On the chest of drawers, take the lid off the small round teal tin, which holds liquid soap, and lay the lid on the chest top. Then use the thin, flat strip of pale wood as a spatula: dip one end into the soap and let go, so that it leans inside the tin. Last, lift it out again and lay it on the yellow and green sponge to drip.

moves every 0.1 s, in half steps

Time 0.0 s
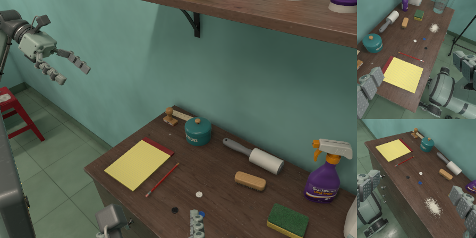C539 R481605309501553585600493503116e503645219 L418598417573559467482470406116e325631429

L500500500500500500460
L513508504501496501460
L533520509503492506460
L556534514504486507500
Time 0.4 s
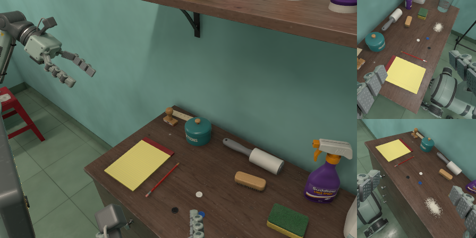C539 R481605309501553585600493503116e503645219 L423601419573562471487471405101e326631429

L576544519507480510460
L583550523509476511460
L590554524509476511470
L590556524509476511500
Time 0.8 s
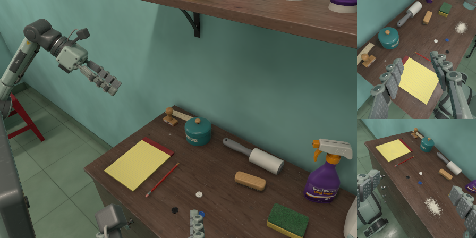C539 R481605309501553585600493503116e503645219 L442612424571569487506476403050e335629432

L591556526509474511500e551480507
L591554526509474511500
L590552524510474510500
L590556524509474511500
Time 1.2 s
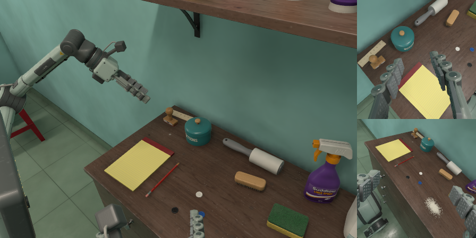C539 R481605309501553585600493502116e502645218 L462624429565576505526484405050e348624433

L590556524509476511500
L593556524509476511500
L591554526510474510500
L584556525510476510500
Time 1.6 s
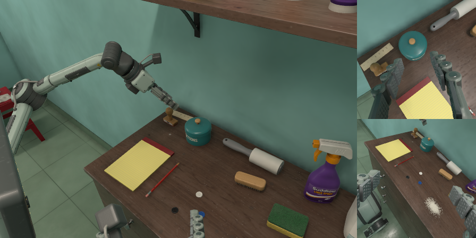C539 R481605309502553585600493502116e502645218 L481636435556580521544493410050e367620432

L576558525509480508500
L563560524506484505500e563500488
L549562521504488504500
L534556519503492503500
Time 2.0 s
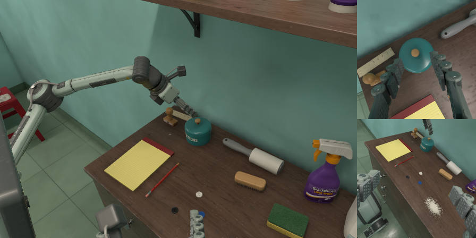C539 R481605309501553585600493502116e503645219 L494650439548582530554499416050e382621430

L523546516
L513526510501498499500
L506512503
L500502500
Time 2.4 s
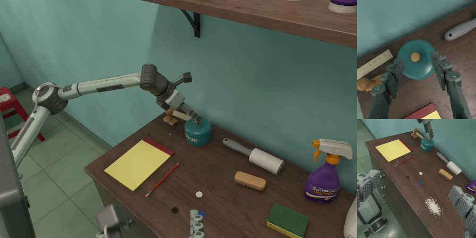C539 R481605309501553585600493503116e503645219 L497655441548582531555500416050e385623430

hold
hold
hold
L504506501500500500490
L507512504
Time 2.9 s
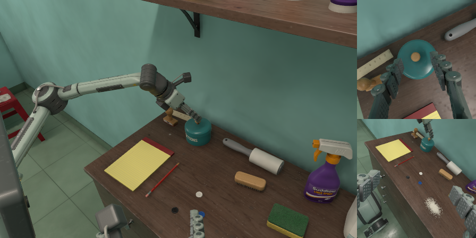C539 R481605309501553585600493503116e503645219 L497655441548582531555500416050e385624430

L509520505
L510522507
L510524507
L510524507
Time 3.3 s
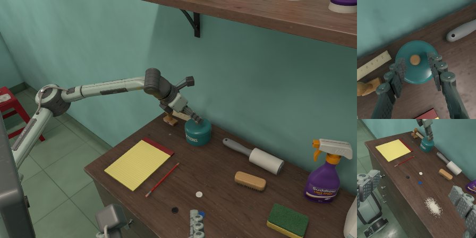C539 R481605309501553585600493503116e503645219 L499660442548582531555500416040e386626430

L509520505
L507514504
L503508503
hold
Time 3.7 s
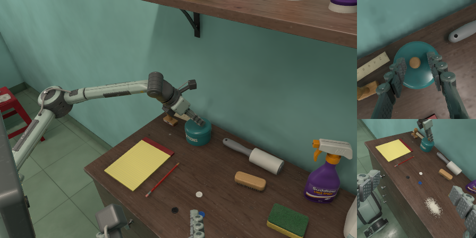C539 R481605309501553585600493503116e503645219 L500663444548582531555500416040e387628430

L500500500
L500500500500500500472
hold
L500500500
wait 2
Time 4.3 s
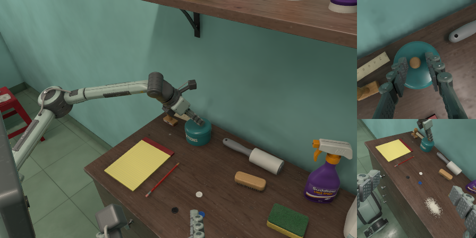C539 R481605309501553585600493503116e503645219 L500663444548582531555500416029e387628430

hold
hold
hold
L501498499
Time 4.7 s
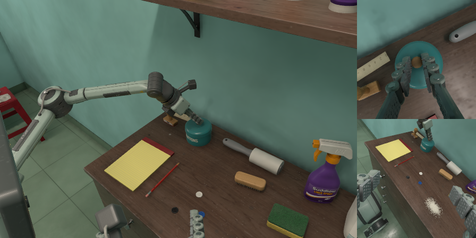C539 R481605309501553585600493503116e503645219 L500663444548582532555500416019e387628430

L501490499500500500490
L500480500
L500474500
L500470500
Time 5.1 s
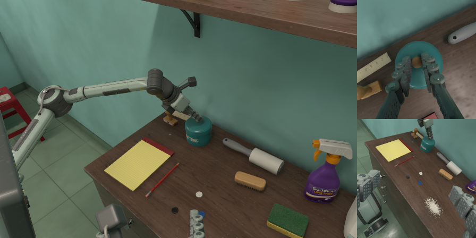C539 R481605309501553585600493503116e503645219 L500660444548582531555500416019e388626430

L500470500
L500476500
L500486500
hold
